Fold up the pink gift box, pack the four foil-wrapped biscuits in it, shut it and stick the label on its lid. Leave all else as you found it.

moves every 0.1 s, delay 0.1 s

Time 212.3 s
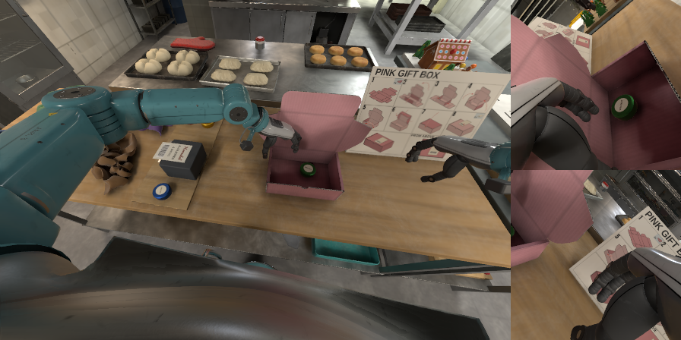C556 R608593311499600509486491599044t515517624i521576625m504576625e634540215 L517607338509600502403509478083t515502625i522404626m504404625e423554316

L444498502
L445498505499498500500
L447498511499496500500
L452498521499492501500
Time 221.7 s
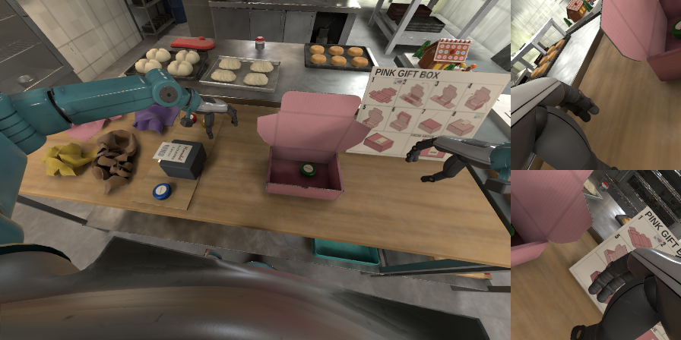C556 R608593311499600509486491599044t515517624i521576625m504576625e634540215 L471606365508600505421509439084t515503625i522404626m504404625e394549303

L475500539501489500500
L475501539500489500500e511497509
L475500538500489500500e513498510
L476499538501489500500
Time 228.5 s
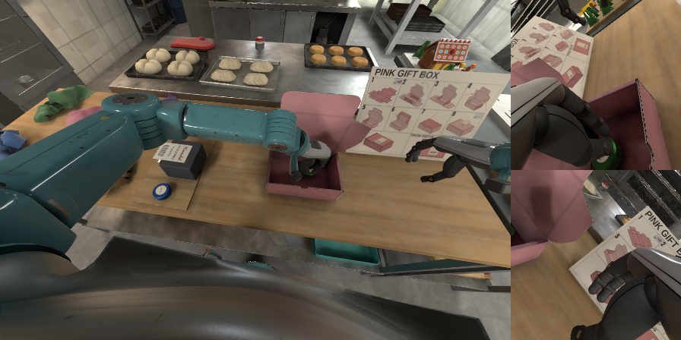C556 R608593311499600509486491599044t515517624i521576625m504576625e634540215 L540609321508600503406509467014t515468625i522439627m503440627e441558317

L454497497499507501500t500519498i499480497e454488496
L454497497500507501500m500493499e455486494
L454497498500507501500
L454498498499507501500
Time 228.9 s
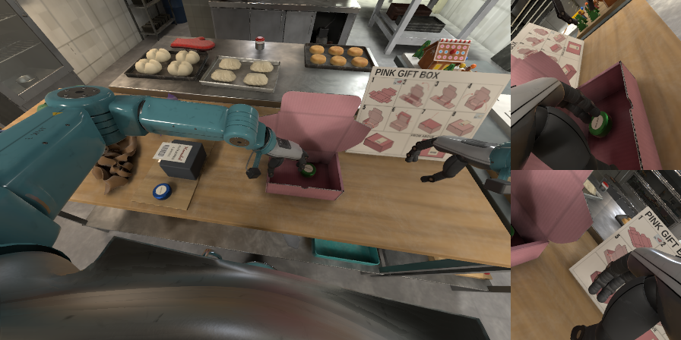C556 R608593311499600509486491599044t515517624i521576625m504576625e634540215 L521608320508600503403508477077t515500624i521408626m504407625e421553316

L454497497499507501500m500499500
L454497497499507501500
L454497498499507501500
L454498498500507501500
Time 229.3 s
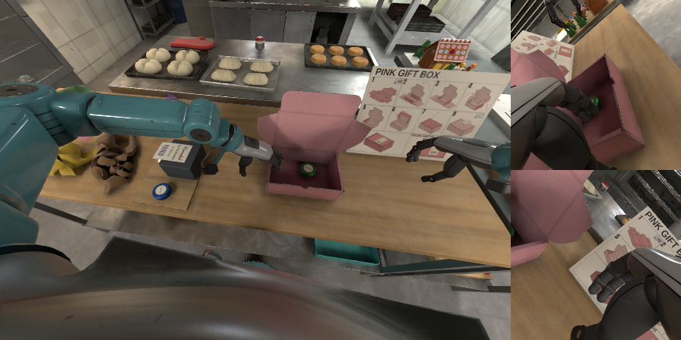C556 R608593311499600509486491599044t515517624i521576625m504576625e634539215 L501606319507600502401507487080t515501624i521406625m504406625e403549309

L454498497500507501500
L454499497499507501500
L454499498499507501500
L454500498499507501500
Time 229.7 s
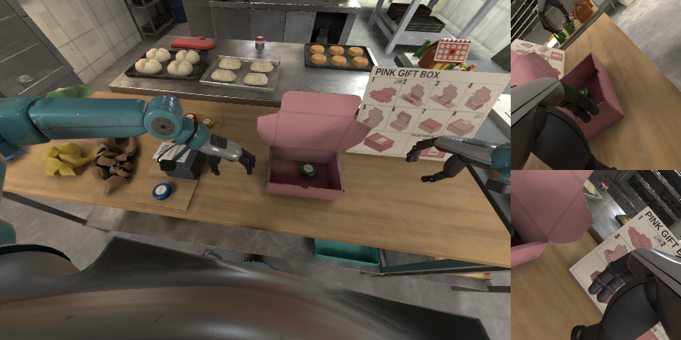C556 R608593311499600509486491599044t515517624i521576625m504576625e634539215 L482605318507600501400507497080t515501624i521406625m504406625e387546298

L454500498500507501500e478493471
L454500498500507501500e479490471
L454500498500507501500
L454501498500507501500
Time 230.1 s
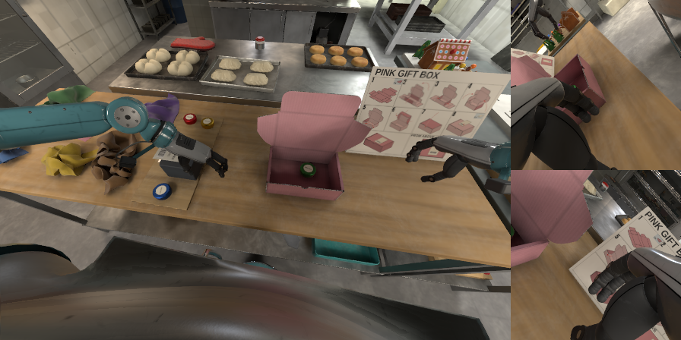C556 R608593311499600509486491599044t515517624i521576625m504576625e634540215 L462605317506600500400506507080t515501624i521406625m504406625e377543285

L454501498500507502500
L454501498499507502500
L454501498499507501500
L455502498500507501500
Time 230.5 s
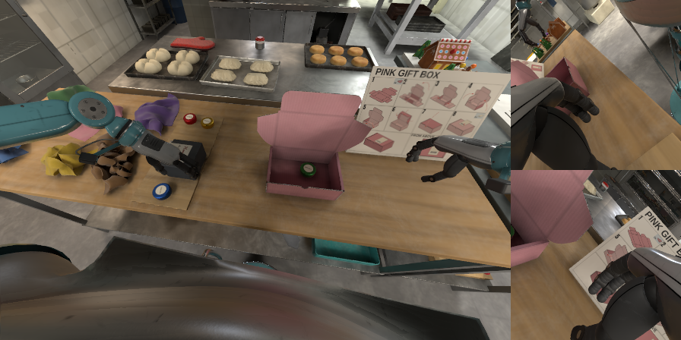C556 R608593311499600509486491599044t515517624i521576625m504576625e634539215 L442605316505600500402505517080t515501624i521406625m504406625e371541273

L457509498500506501500
L463518498500505501500
L477531499
L490538500500502501500
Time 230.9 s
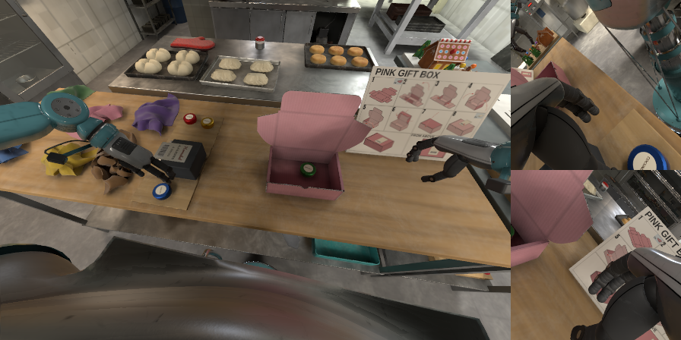C556 R608593311499600509486491599044t515517624i521576625m504576625e634539215 L425609315504600499403504526080t515501624i521406625m504406625e368540267

L498527500
L500510500500500501500
hold
hold
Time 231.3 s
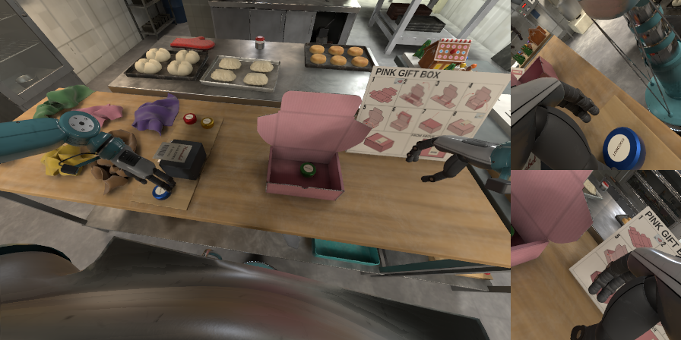C556 R608593311499600509486491599044t515517624i521576625m504576625e634539215 L422620315504600499404504527080t515501624i521406625m504406625e369542269

L498508498t500494500i500505500m500505500
L496516496
L497519496t500494500i500505500m500505500
L499517499t500495500i500505500m500505500
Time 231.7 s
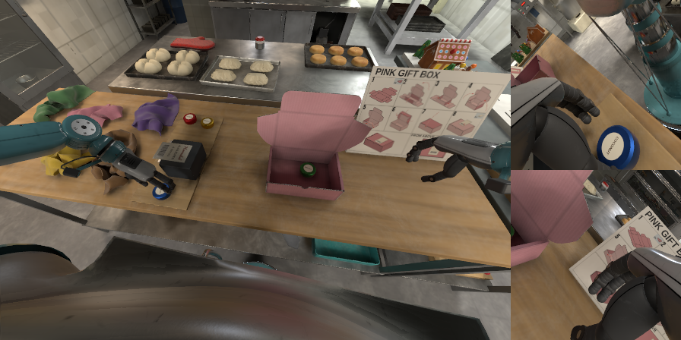C556 R608593311499600509486491599044t515517624i521576625m504576625e634540215 L421623314503600499404503527072t515497624i521410625m504409625e369542270

L500514500t500495500i500505500m500505500
L500510500t500495500i500505500m500505500
L500506500t500495500i500505500m500505500
L500503500t500495500i500505500m500505500
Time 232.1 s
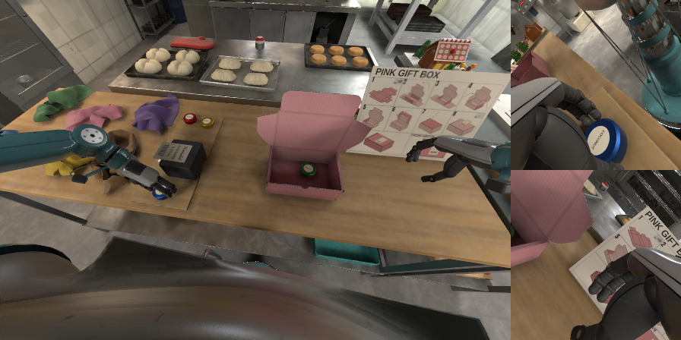C556 R608593311499600509486491599044t515517624i521576625m504576625e634540215 L421629314503600499404503527061t515491624i521416625m504415625e370544272

Lt500496500i500505500m500505500
Lt500501500i500501500m500501500
L500500500t500493500i500504500m500502500
Lt501484498i500508499m500504499
Lt501479497i499512498m500506498
Lm500507498
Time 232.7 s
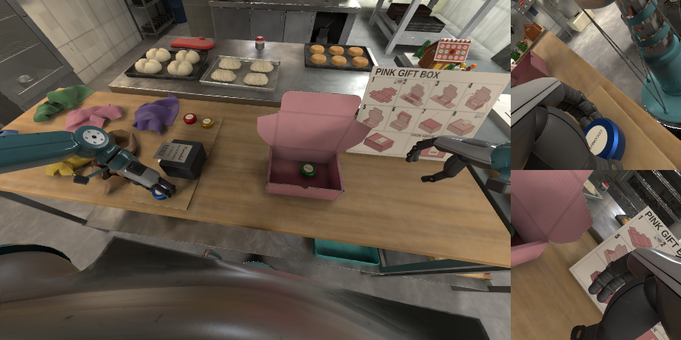C556 R608593311499600509486491599044t515517624i521576625m504576625e634540215 L421630314503600499404503527052t515486624i522421625m504419625e370544272

Lt501480497i499514498m500509498
hold
Lm500508499
L500497500t501479497
L500491500
L500478500
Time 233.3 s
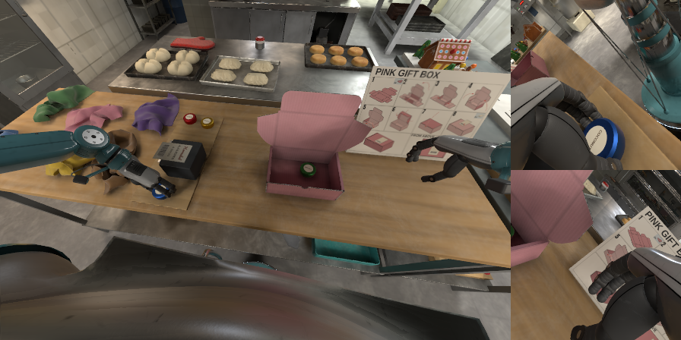C556 R608593311499600509486491599044t515517624i521576625m504576625e634539215 L421629314503600499404503527051t515486624i521421625m504420625e370544272

L500462500
L505453500
L515454501500499500500
L528465502500497500500
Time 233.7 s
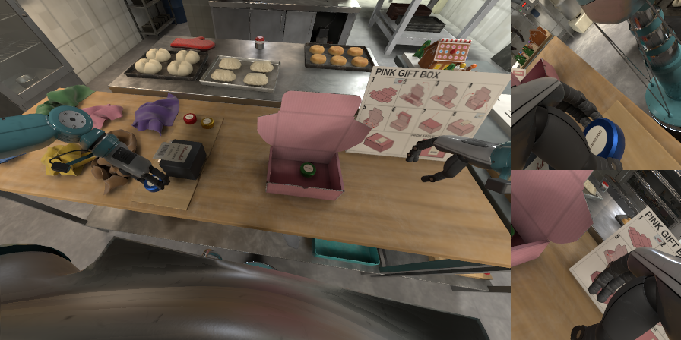C556 R608593311499600509486491599044t515517624i521576625m504576625e634540215 L423613314503600500404503527051t515486624i521421625m504420625e368540267

L541480503499495500500
L549492503499495499500
L552497504500495499500e510504527
L552499503500494499500e513504529
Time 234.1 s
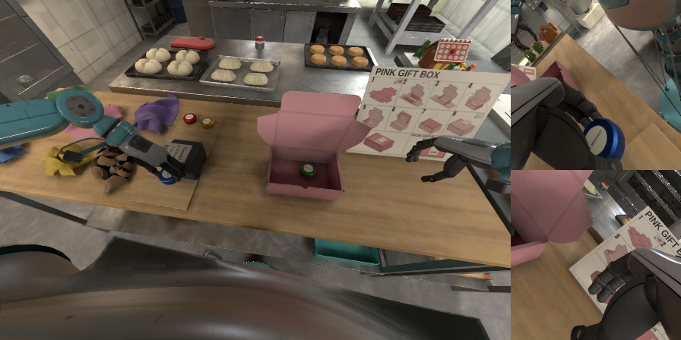C556 R608593311499600509486491599044t515517624i521576625m504576625e634540215 L440605315503600499402503521051t515486624i521421625m504420625e370541271

L552500503500494500500e516504532
L553501503500494500500
L553500504501495499500
L553499503501495499500
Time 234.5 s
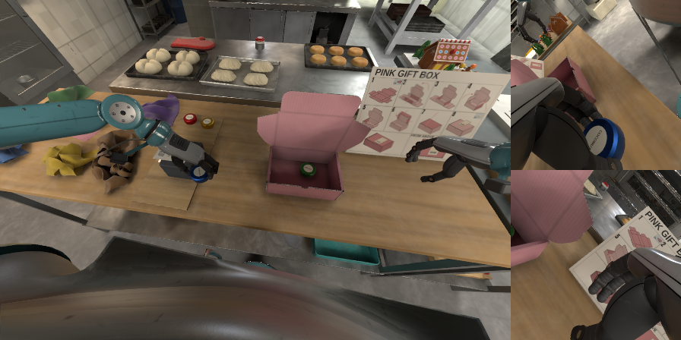C556 R608593311499600509486491599044t515517624i521576625m504576625e634540215 L462606316503600499401503512051t515486624i521421625m504420625e377543285

L552500503500494499500
L552500503500494499500e534502535
L552501504500494499500
L552502504501494500500
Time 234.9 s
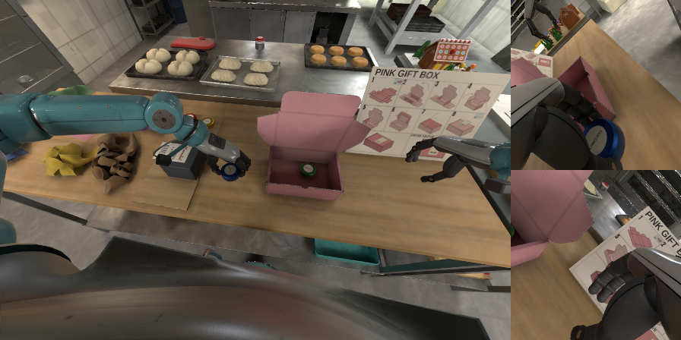C556 R608593311499600509486491599044t515517624i521576625m504576625e634540215 L485606317503600499400503505051t515486624i521421625m504420625e390545300

L552503504500494500500
L552503503500494500500
L552504504500494499500
L552504504501494499500e548506518
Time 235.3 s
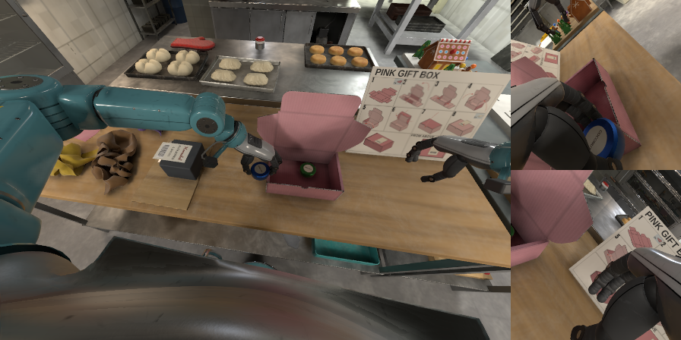C556 R608593311499600509486491599044t515517624i521576625m504576625e634540215 L507607319503600499400503496051t515486624i521421625m504420625e408547312

L552503504501494499500e549506514
L552503505501494500500e551505511
L552504505500494500500e551506507
L552504505500494500500
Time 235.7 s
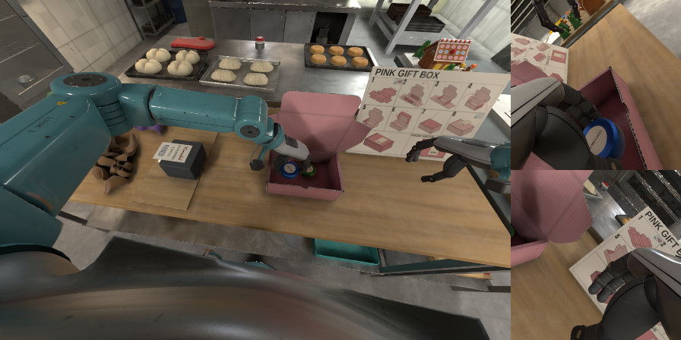C556 R608593311499600509486491599044t515517624i521576625m504576625e634539215 L529608320503600500401503488051t515486624i521421625m504420625e429550318

L552503504501494499500
L540503503501495499500
L520502502
hold
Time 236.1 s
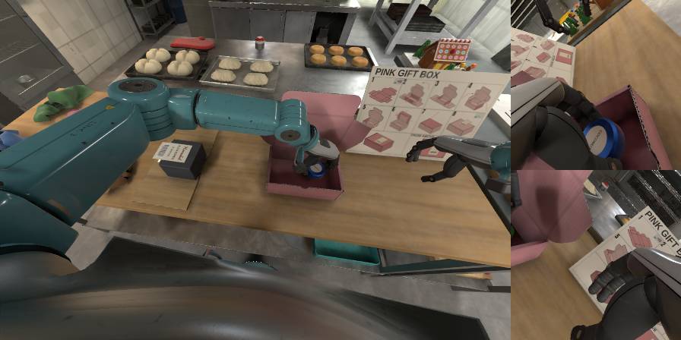C556 R608593311499600509486491599044t515517624i521576625m504576625e634540215 L548609321503600500402503481051t515486624i521421625m504420625e449552318

hold
Lt500479496i500512498
L500503500
L499518500
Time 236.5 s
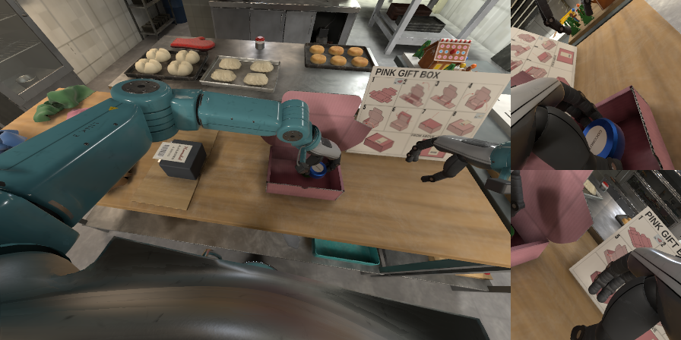C556 R608593311499600509486491599044t515517624i521576625m504576625e634540215 L548609321504600501402504480051t515486624i521421625m504420625e451553318

L498535499
L499542499500499500500e504521494
L500539499
L500530500
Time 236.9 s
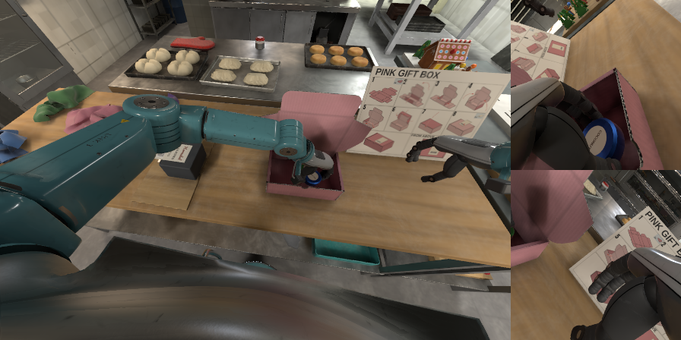C556 R608593311499600509486491599044t515517624i521576625m504576625e634540215 L548623321504600501402504480051t514486624i522421625m504420625e451559316

L499520500
L500511500
L500506500
hold
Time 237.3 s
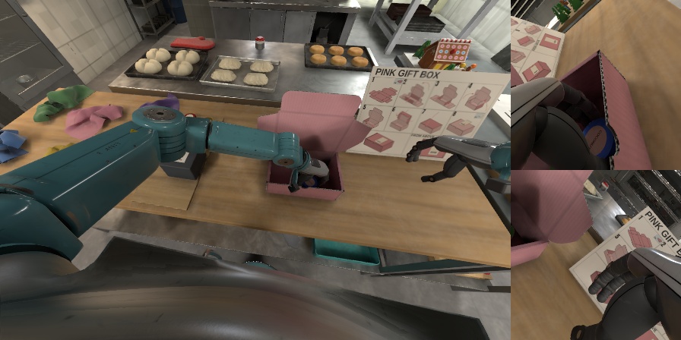C556 R608593311499600509486491599044t515517624i521576625m504576625e634540215 L548631321504600501402504480051t514486624i522421625m504420625e452564314

hold
Lt501484498i499509499m501506499
Lt500495500i500503500m500502500
Lt500501500i500499500m500499500
Lt500501500i500499500m500499500
Lt500501500i500498500m500498500
Lt500502500i500498500m500498500
Lt500506500i500494500m500495500
Lt501510500i500490500m500490500
Lt501510500i500490500m500491500
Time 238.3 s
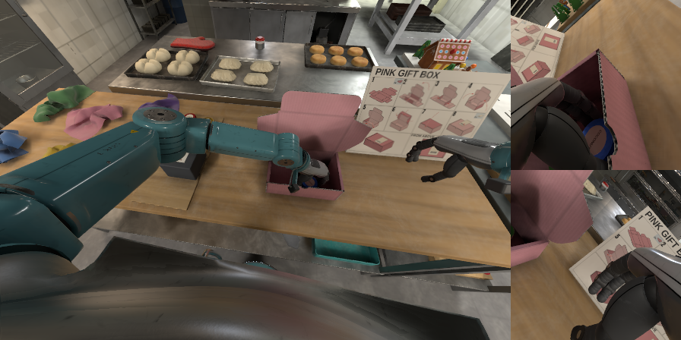C556 R608593311499600509486491599044t515517624i521576625m504576625e634540215 L548631321504600501402504480059t514490624i522417625m504416626e452565314

hold
hold
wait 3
L500499500
L500496500
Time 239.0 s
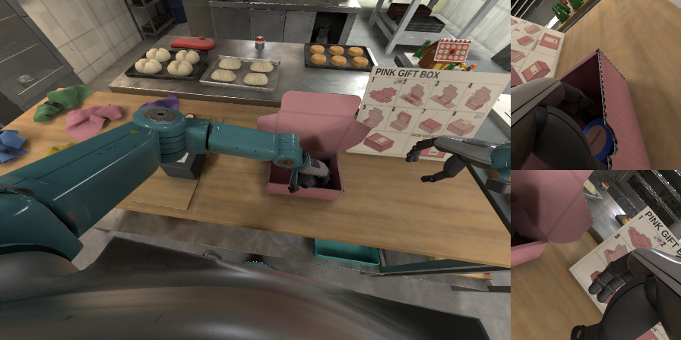C556 R608593311499600509486491599044t515517624i521576625m504576625e634540215 L548631321504600501402504480079t515500624i522407625m504407626e452565314

L500489500
L500472500
L497457501
L486453504e483470510
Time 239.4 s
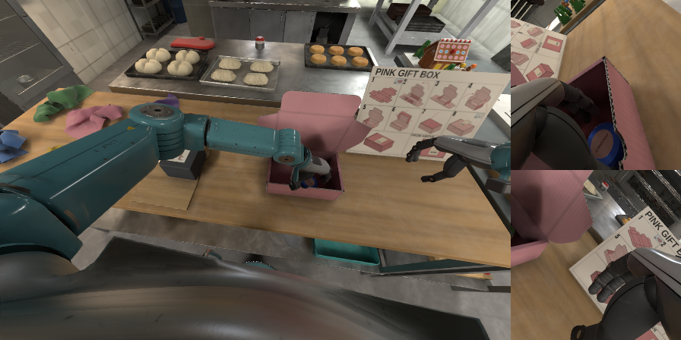C556 R608593311499600509486491599044t515517624i521576625m504576625e634540215 L548625321504600501402504480079t515500624i522407625m504407626e451562315

L473460507
L460474511
L452488513499499501500
L448495515
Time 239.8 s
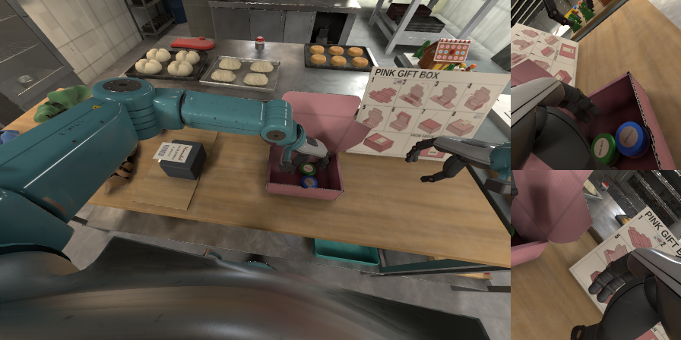C556 R608593311499600509486491599044t515517624i521576625m504576625e634540215 L537609324504600501402504479079t515500624i522407625m504407626e440552319

L447497515500499500500
L447497514500499500500e451491490
L447497514e454490487
L447497515499499501500e456491484
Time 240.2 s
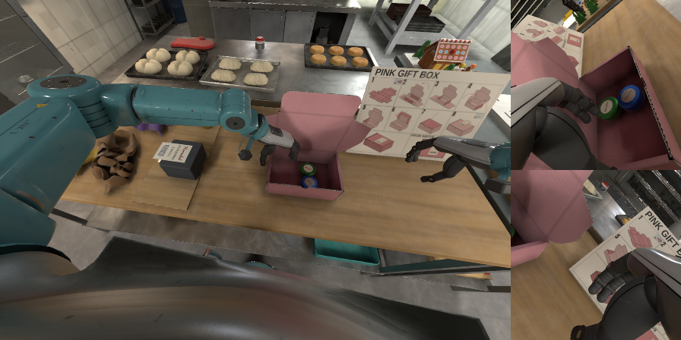C556 R608593311499600509486491599044t515517624i521576625m504576625e634540215 L515607330504600501403504478079t515500624i522407625m504407626e419549316

L448497516499498501500e459493481
L449498519500496500500e465494481
L452498525500494500500
L458499533500490501500
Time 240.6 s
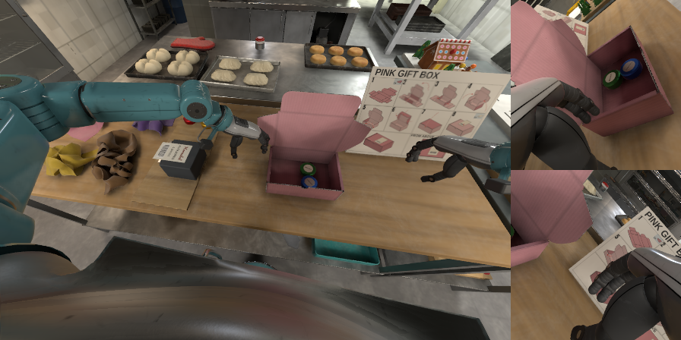C556 R608593311499600509486491599044t515517624i521576625m504576625e634540215 L493606337504600501403504475079t515500624i522407625m504407626e401546308

L464499540500487501500
L468500544500485500500
L470500546500483500500
L471500546500483500500
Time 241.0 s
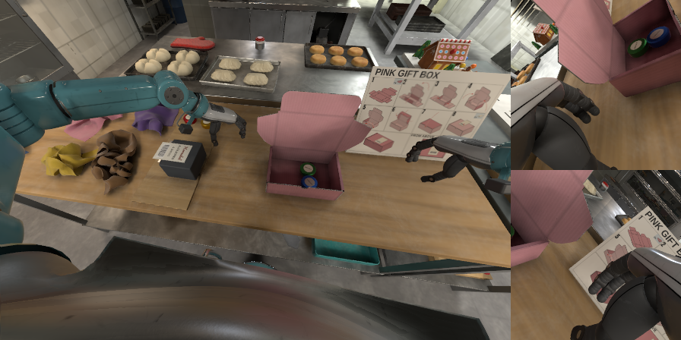C556 R608593311499600509486491599044t515517624i521576625m504576625e634540215 L477605353504600502409504458079t515500624i522407625m504407626e395545304

L471500546500483501500
L471500546500483501500e508498506
L471500546501483500500e510498508
L471500547501483500500e513500508
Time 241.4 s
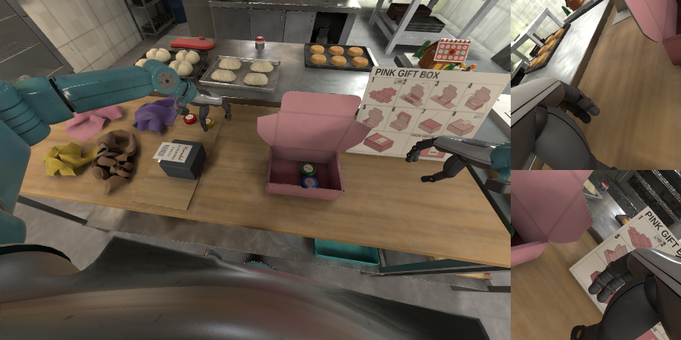C556 R608593311499600509486491599044t515517624i521576625m504576625e634540215 L465605373503600501422503437079t515500624i522407625m504407626e397545306

L470501547501483500500e517502511
L471506545501483501500
L474514541501484501500
L483530528501489501500
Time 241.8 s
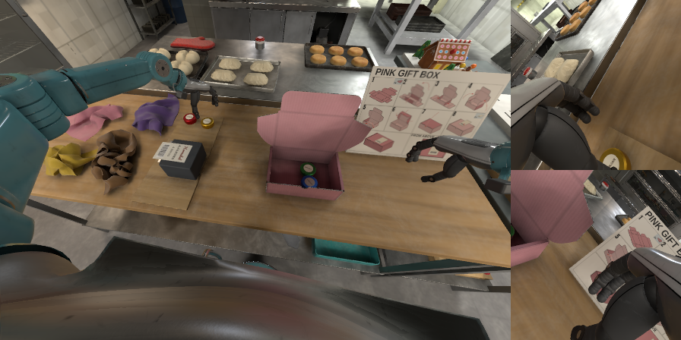C556 R608593311499600509486491599044t515517624i521576625m504576625e634540215 L452606393503600502440503420079t515500624i522407625m504407626e404546310

L492542514
L498531504
L500512501500499500500
hold
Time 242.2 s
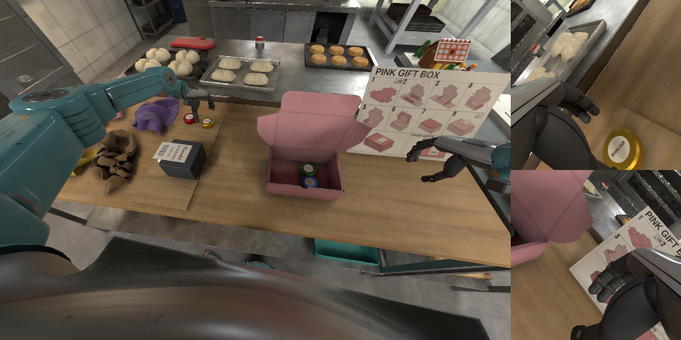C556 R608593311499600509486491599044t515517624i521576625m504576625e634539215 L448619400502600503448503414079t515500624i522407625m504407626e413554313

L501501500
hold
L500505500t500495500i499505500m500505500
L500512499
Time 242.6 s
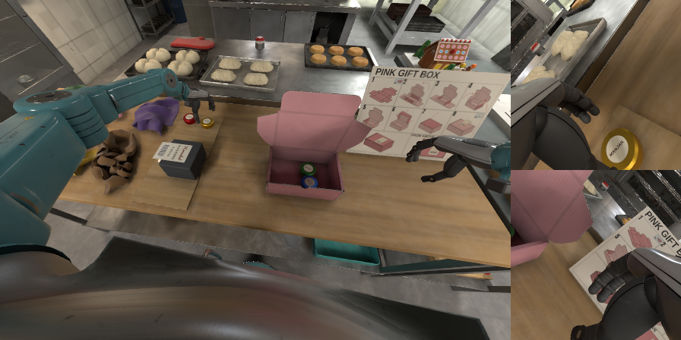C556 R608593311499600509486491599044t515517624i521576625m504576625e634539215 L448620400502600503449503414079t515500624i522407625m504407626e414554313

L500517499t500495500i500505500m500505500
L500518500t500495500i500505500m500505500
L501516500t500495500i500505500m500505500
L500512500t500495500i500505500m500505500
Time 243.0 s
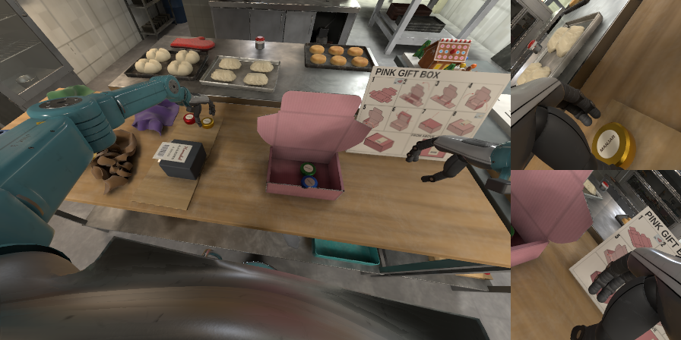C556 R608593311499600509486491599044t515517624i521576625m504576625e634540215 L448626400502600502449503414067t515494624i521413625m504413626e416558313

L500508500t500496500i500505500m500505500
L500505500t500496500i500505500m500505500
Lt500496500i500505500m500505500
Lt500501500i500501500m500506500
